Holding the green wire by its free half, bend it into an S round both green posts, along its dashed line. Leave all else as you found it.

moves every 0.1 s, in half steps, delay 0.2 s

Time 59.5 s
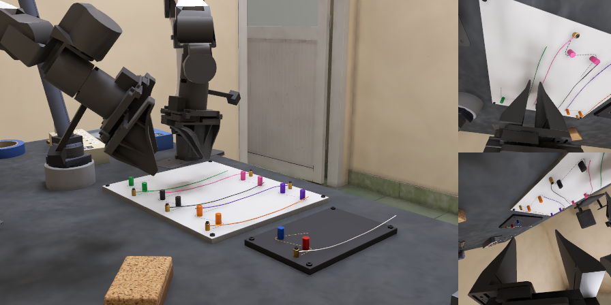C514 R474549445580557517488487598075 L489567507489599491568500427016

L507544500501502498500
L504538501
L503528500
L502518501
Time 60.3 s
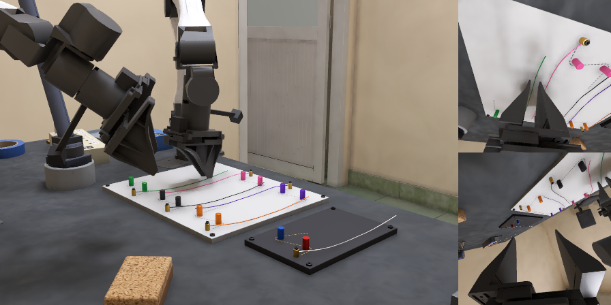C514 R474549445580557517488487598075 L490578507490599491567500426016

L502510501
L502510501
L503512502501500498493
L502512501
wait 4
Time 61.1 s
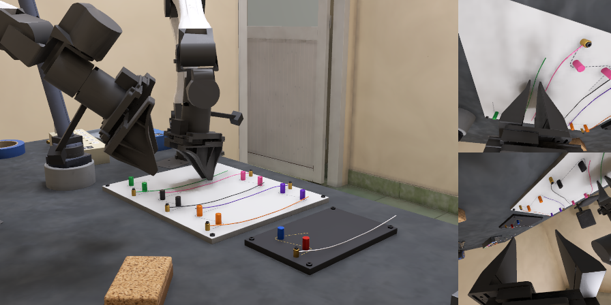C514 R474549445580557517488487598075 L490578507490599491567500426016

L502512501501502498492
hold
hold
L502502504
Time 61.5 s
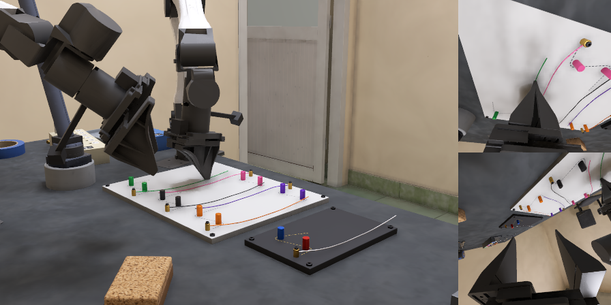C514 R474549445580557517488487598075 L490578507490599491567500426000

L502492504
L502482504
L503474500
L503478500
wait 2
